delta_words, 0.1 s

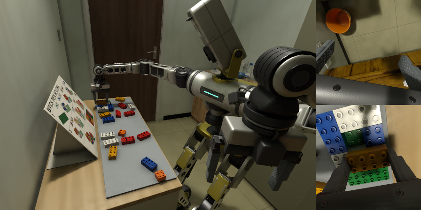R -340 478 1001, 0 100 0, -92 0 -39, 62. L 178 256 228, 0 100 0, 100 0 -10, 110. Base. Camera 1331, 3 43 90, 100 -6 0

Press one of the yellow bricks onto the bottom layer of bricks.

R down 2 ccw 1 open 10 L right 0 B500500500
